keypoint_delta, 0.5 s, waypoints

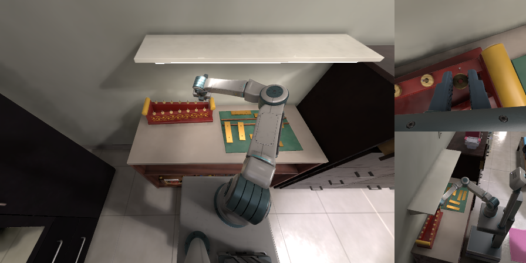R 44 625 710, 12 86 49, 97 0 -23, 19. Base. Camera 775, 0 82 57, 100 0 0

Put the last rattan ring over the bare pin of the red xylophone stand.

R505510518504500499495500501
